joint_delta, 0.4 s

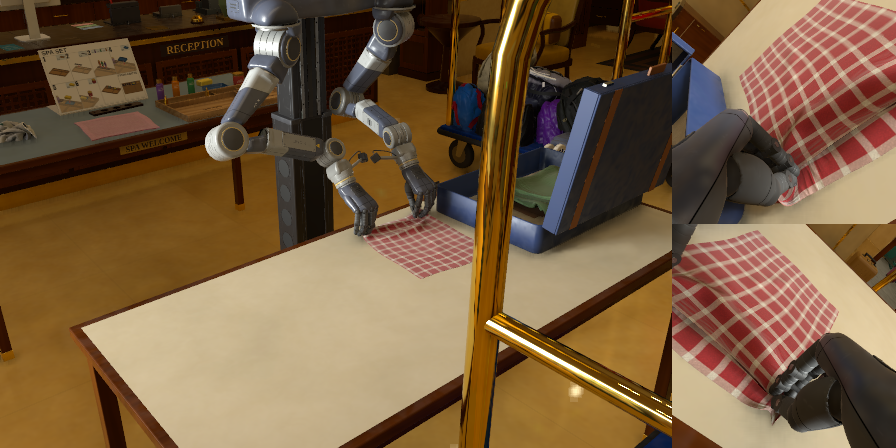R joints 69 46 -145 109 -14 -62 88, 323 -109 18, 0 4 -100, 99 10 1, 0, tips 15 41 123, 22 51 126, 4 50 125, -12 47 121, -28 49 109. L joints 26 -30 -38 105 -24 -44 8, 337 75 17, 1 2 -100, -100 9 -1, 0, tips 14 -40 124, 21 -46 124, 3 -50 126, -12 -47 122, -28 -49 110. Torso joints 683. Base. Camera 1635 -1235 866, -71 55 -43, 62 78 -2

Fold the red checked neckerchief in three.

R484516547531576474455500t506536479i497476488m501489494r500500500l500500500 L513526466530509415498500t507460477i497519490m503514492r500500500l500500500
